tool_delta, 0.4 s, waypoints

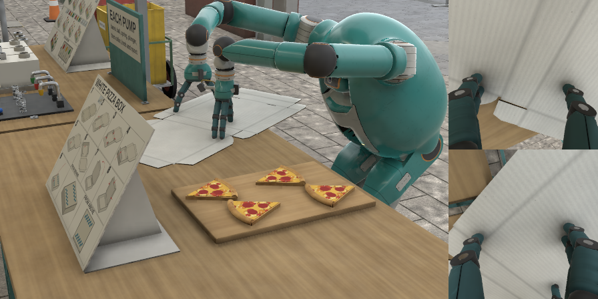R -86 630 1962, 0 100 -1, 96 0 28, 126, tips 0 -76 145, 12 73 147, -12 73 147. L 0 630 1770, -1 100 0, 24 0 97, 126, tips 0 76 145, 12 -75 147, -12 -75 147. Base. Camera 647, 0 37 93, 100 0 0

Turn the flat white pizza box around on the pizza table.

R476507504501500530500t500501500i500501500m500499500 L530456505500500529500t500499500i500502500m500502501 B500500500
